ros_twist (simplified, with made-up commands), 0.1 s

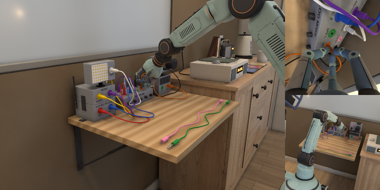R 692 -122 92, 69 -15 -71, 70 -14 70, 9, tips 0 -17 147, 9 5 143, -9 5 143. Base. Camera 17 776 348, 58 -77 -28, -80 -60 0

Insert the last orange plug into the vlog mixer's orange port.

twist: {linear: {x: -0.002, y: 0.000, z: -0.022}, angular: {x: 0.00, y: 0.00, z: 0.00}}
gripper: {position: 0.000}
thumb: {thumb_x: 0.000, thumb_y: 0.000, thumb_z: 0.000}
index: {index_x: 0.000, index_y: 0.000, index_z: 0.000}
middle: {middle_x: -0.001, middle_y: -0.013, middle_z: -0.005}
cmd_vel: {linear: {x: 0.000, y: 0.000}, angular: {z: 0.00}}
